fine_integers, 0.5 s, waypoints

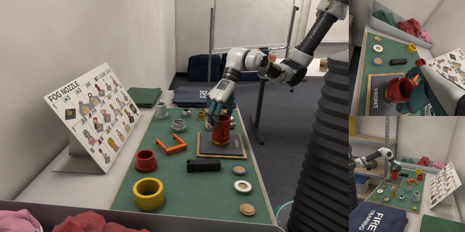R 488 -307 125, -1 0 -100, 99 11 -1, 72, tips 15 3 125, 23 90 126, 7 90 126, -10 40 65, -21 39 59. Base. Camera 1085 192 490, -55 -72 -42, -79 62 -2
48797,-30708,12536,-20880,-23401,169,7155,1491,332,12469,2340,8980,12560,685,8996,12554,-992,3977,6461,-2134,3921,5868,0,0,0

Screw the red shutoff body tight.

48718,-30504,12601,-5839,-30787,89,5039,1491,1402,12471,2339,7849,12562,585,7796,12554,-993,3979,6568,-2075,3927,5946,19,-6,0
